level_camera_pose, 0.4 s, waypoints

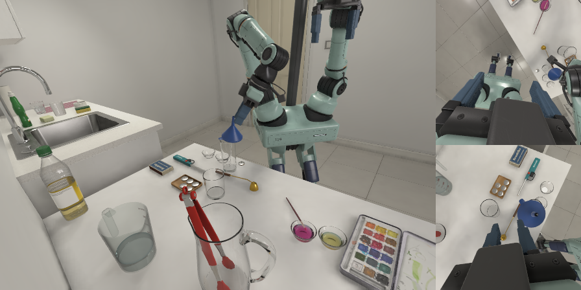R 50 243 702, -52 85 10, 11 -4 99, 36. L 345 14 705, 0 100 0, -100 0 -4, 94. Camera 1266, -4 43 90, 100 10 0
R513561425448585510511496599036 L586504426500600500400500496094

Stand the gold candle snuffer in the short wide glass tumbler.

R513585415460590518541501591036
